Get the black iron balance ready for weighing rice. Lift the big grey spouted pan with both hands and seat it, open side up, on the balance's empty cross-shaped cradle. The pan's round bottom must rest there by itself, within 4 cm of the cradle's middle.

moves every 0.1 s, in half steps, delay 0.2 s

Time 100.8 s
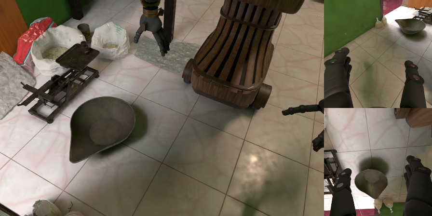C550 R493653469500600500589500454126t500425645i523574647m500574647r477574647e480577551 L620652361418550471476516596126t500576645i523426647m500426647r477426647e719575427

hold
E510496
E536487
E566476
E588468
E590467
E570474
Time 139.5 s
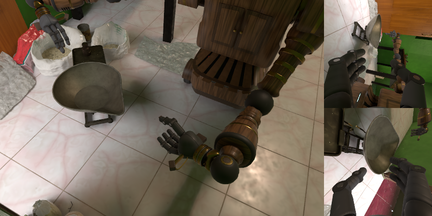C550 R394660471550560438538420453055t500463645i523535647m500536647r477536646e450618517 L507657360433522571484402516059t500539645i523462646m500463647r477462646e594656390

R501498498t500501500i500499500m500499500r500500501
R510486485504494501500t500505500i500495500m500495500r500495501
R522472471511488502500r500495500
R538460458516482506500t500505500i500495500m500495500r500495500
R556456449520476506500t500505500i500495500m500495500r500495500
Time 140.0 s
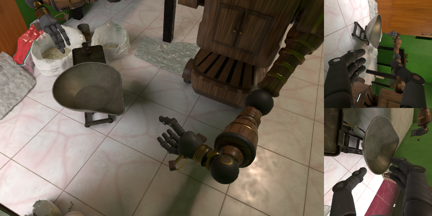C550 R395659469551561439538421453053t500464645i523534647m500534647r477535647e450618517 L507657360433522571484402516059t500539645i523462646m500463647r477462646e594656390

R574460446526470505500t500505500i500495500m500495500r500495500
R587470450530468508500t500505500i500495500m500494500r500495500
R597488459531468511500t500505500i500495500m500494500r500495500
R604502471532468514500t500505500i500495500m500495500r500495500
R605518484532466514500t500505500i500495500m500494500r500495500
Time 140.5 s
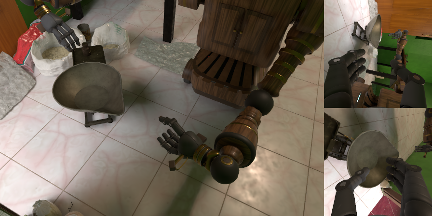C550 R412650457558575467555435448038t500471645i523527647m500527647r477527647e451613522 L507657360433522571484402516059t500539645i523462646m500463647r477462646e594656390

R604528495529466514500t500505500i500495500m500494500r500495500
R602540506525466517500t500505500i500495500m500494500r500495500
R599546513522466517500t500505500i500495500m500494500r500495500
R596552518518466517500t500505500i500495500m500494500r500495500
R593556526515466517500t500505500i500495500m500494500r500495500
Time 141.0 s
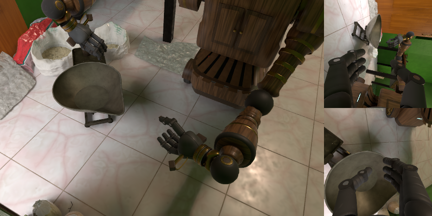C550 R440656454549587508579460454023t500477645i523520647m500518647r477520647e451611525 L507657360433522571484402516059t500539645i523462646m500463647r477462646e594656390

R590560531511464517500t500505500i500495500m500494500r500495500
R587566532504462515500t500505500i500495500m500494500r500495500
R585570531498462513500t500505500i500495500m500494500r500495500
R583572527491462513500t500505500i500495500m500494500r500495500
R577576518481464514500t500505500i500495500r500495500
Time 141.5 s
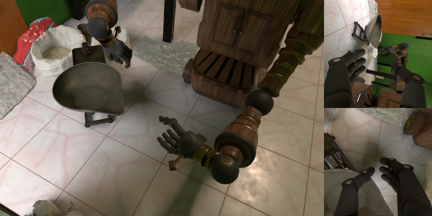C550 R465672462526591532596479480008t500484645i523513647m500510647r477513647e454616529 L507657360433522571484402516059t500539645i523462646m500463647r477462646e594656390

R568580507472464513500t500505500i500494500r500494500
R553580490464468514500t500505500
R533578472458472520500t500502499i500499499m500498499r500499499
R505572460455478528500t500509496i500495498m500494497r500495498
R478566454454482532500t500505498i500498499m500496498r500498499
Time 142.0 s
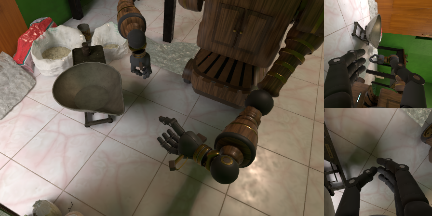C550 R484694465504598518598493517000t500490645i523505647m500505647r477506647e465631538 L507657360433522571484402516059t500539645i523462646m500463647r477462646e594656390

R452558453458486537500t500504499m500497499
R434554458464488543500
R424548463468488548500
R421544467474488550500
R423544468479486553500m500496498
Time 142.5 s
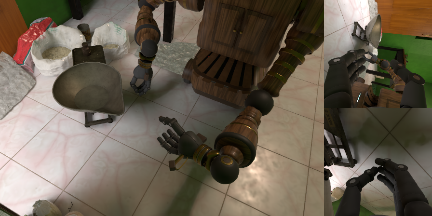C550 R476711452474594478590532529000t500492645i523503646m500506648r477503646e490648550 L507657360433522571484402516059t500539645i523462646m500463647r477462646e594656390

R431546466482482555500
R449546461488480550500
R468546457491478542500t500502498
R485540458493480532500
R496532463494484523500
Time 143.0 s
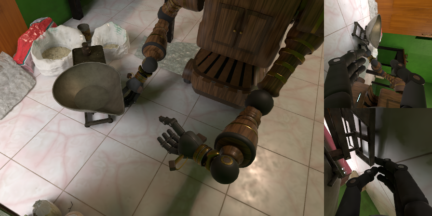C550 R458723442441567456560573531000t500492645i523503646m500506647r477503646e515663548 L507657360433522571484402516059t500539645i523462646m500463647r477462646e594656390

R498516477497492512500t500502499m500497499
R500506493
hold
hold
R488504497
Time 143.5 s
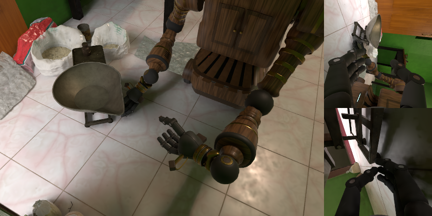C550 R456729435435554447542584534000t500492644i523503646m500506647r477503646e525670541 L507657360433522571484402516059t500539645i523462646m500463647r477462646e594656390

R474508495
R465512491
R459510489t500503499m500496498
R458506487500504500500
R458500484500508500500
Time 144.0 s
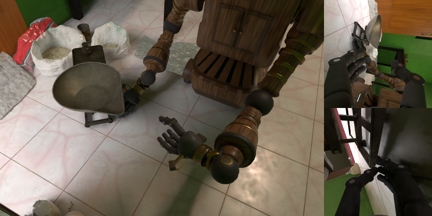C550 R451731433435554447542584534000t500491644i523503646m500506647r477503646e521671539 L507657360433522571484402516059t500539645i523462646m500463647r477462646e594656390

R444500479501510503500m500494499
R439500476501510503500i500497501
R440502479501510503500t500505498i500495500m500493498r500499500
R438500478501510503500
R437500479501510503500
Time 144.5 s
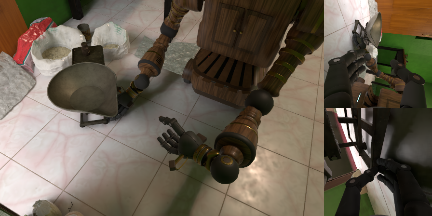C550 R442732430432555452546583530000t500492644i523507645m500506648r477503646e516674532 L507657360433522571484402516059t500539645i523462646m500463647r477462646e594656390

R438500480501510503500
R437500482501510503500
R436500484499510504500
R438498485499510504500
R437498487502510504500
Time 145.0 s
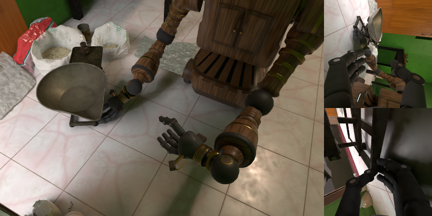C550 R430732426426556462550583524000t500492644i523506645m500505648r477502646e511677521 L507657360433522571484402516059t500539645i523462646m500463647r477462646e594656390

R435498490502510504500
R436500491501508503500
R440500493501508503500
R441500494499508504500
R446500498501506506500
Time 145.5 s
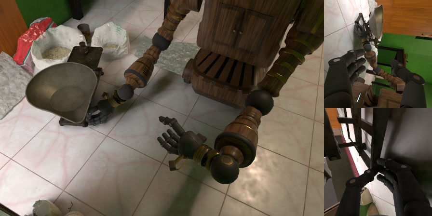C550 R418732423422556472553583517000t500492644i523507645m500505648r477502646e506678511 L507657360433522571484402516059t500539645i523462646m500463647r477462646e594656390

R452498499502504504500
R464498500
hold
hold
hold
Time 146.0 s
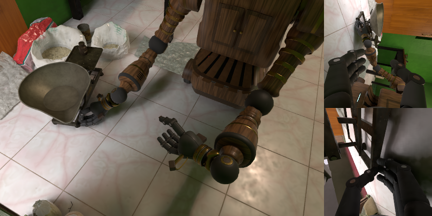C550 R410732422420556479554583513000t500492644i523507645m500505648r477502646e502678504 L507657360433522571484402516059t500539645i523462646m500463647r477462646e594656390

hold
R487498501
hold
hold
hold
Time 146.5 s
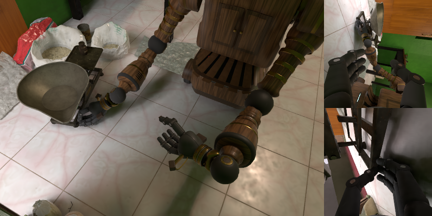C550 R409732422420555478554583514000t500492644i523506646m500505648r477502646e501678504 L507657360433522571484402516059t500539645i523462646m500463647r477462646e594656390

Rt500502499i500497500m500494498r500501500
hold
Rm500495498
Rm500498498
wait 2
R487498501499502502500
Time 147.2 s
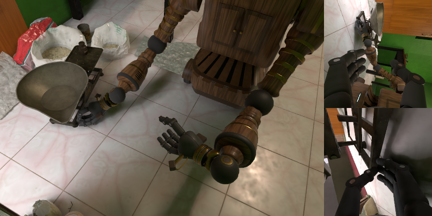C550 R408732423419555478553584514000t500492644i523505646m500506648r477503646e501677504 L507657360433522571484402516059t500539645i523462646m500463647r477462646e594656390

R478498500499506502500t500502499
R469498499502510501500
R462500499502512501500i500497500m500494499
R457500500501514503500
R454500500502514504500t500504498i500495500m500493498r500499500
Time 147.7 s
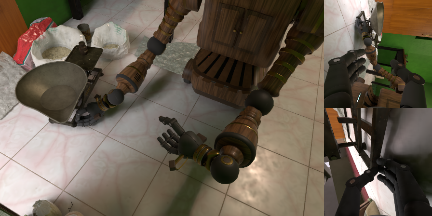C550 R406732422419556483555583510000t500492644i523506645m500506647r477503646e500678501 L507657360433522571484402516059t500539645i523462646m500463647r477462646e594656390

R453500502502512504500t500504499m500493497
R451498501501512503500t500504499
R450498503501514503500
R446498505501512503500
R442498507501510503500
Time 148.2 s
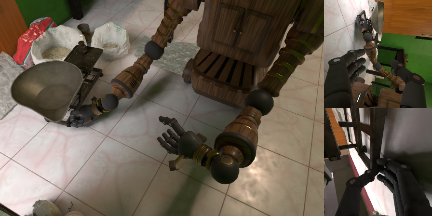C550 R399732422417556497556583501000t500494643i523507645m500507648r477502646e497677491 L507657360433522571484402516059t500539645i523462646m500463647r477462646e594656390

R436498510502510504500
R432498512502510504500
R432498515501510503500
R433496518499510504500
R432496519502510504500
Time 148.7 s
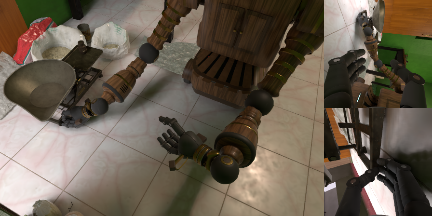C550 R388733422418556508556583494000t500495643i523507645m500507648r477502646e491673480 L507657360433522571484402516059t500539645i523462646m500463647r477462646e594656390

R437496518502508504500
R444496518502506504500
R454496518502504504500
R462496518
R470496516501498503500
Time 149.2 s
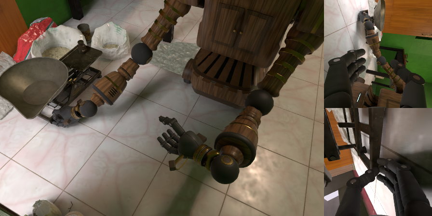C550 R378733425419556517554583488000t500495643i523507646m500507648r477502646e483665468 L507657360433522571484402516059t500539645i523462646m500463647r477462646e594656390

hold
hold
hold
R503490502i500495500m500492497r500501500
R526484493t500495501i500503501m500500499r500508501
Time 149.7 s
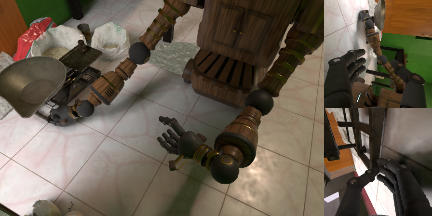C550 R375733425419556518554583487000t500494644i523507646m500507648r477502646e481662465 L507657360433522571484402516059t500539645i523462646m500463647r477462646e594656390

R554484483500494500500t500482501i500517501m500515499r500519501
R571484480501492496500t500473501i500521501m500521499r500528501
R579480483499488490500t500476500i500523500m500518499
R581476487498484489500t500484500i500516499m500516499r500515500
R582474490497480486500
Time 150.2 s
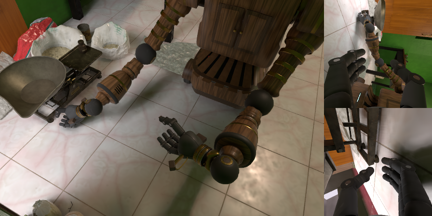C550 R387729422419557515556582490026t500477645i523520647m500521647r477522647e487670474 L507657360433522571484402516059t500539645i523462646m500463647r477462646e594656390

R583474488498480484500
R580470489500482486500
R574470490501484488500
R562472491499490490500
R550474490499494494500
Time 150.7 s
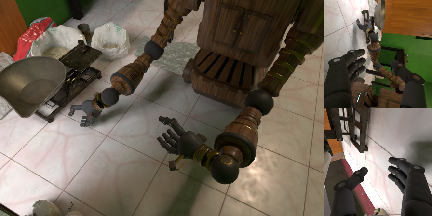C550 R410721419426567500567574499049t500466645i523533646m500533646r477533647e497677491 L507657360433522571485402516059t500539645i523462646m500463647r477462646e594656390

R531482494
hold
hold
hold
hold
